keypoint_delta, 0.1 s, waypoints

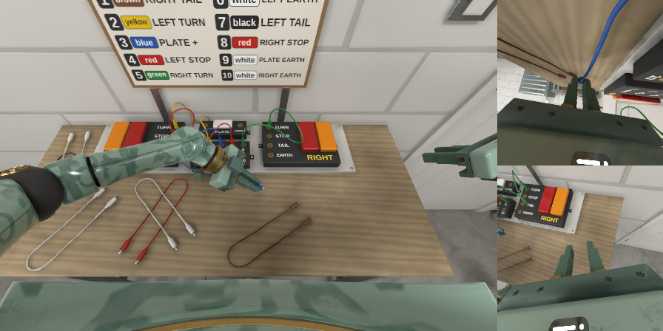R 404 393 280, -25 79 56, 91 -1 41, 26. L 17 550 289, 74 65 -17, 25 -3 97, 11. Base. Head 0 57. Camera 605, 0 84 54, 100 0 0

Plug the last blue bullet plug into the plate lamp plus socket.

R500500499 L508436501477522493477526515 B500499500 E498500
